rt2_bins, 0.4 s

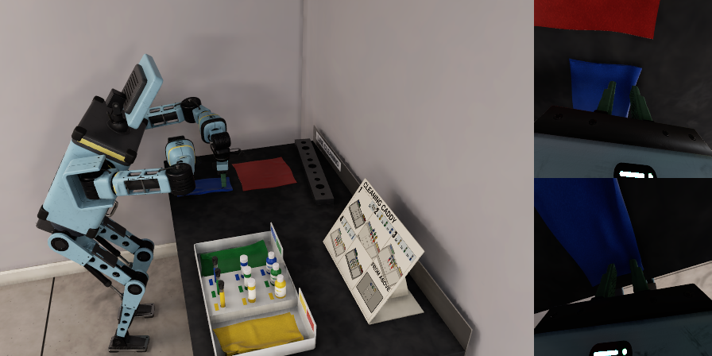R 359 0 37, 0 1 -100, 3 -100 -1, 25. L 540 16 36, 0 0 -100, 3 -100 0, 26. Base. Camera 648 -1870 1216, 4 85 -53, 100 -6 -2

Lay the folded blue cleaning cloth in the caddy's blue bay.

0 129 121 128 128 128 129 198 128 121 129 128 128 130 194 128 128 128
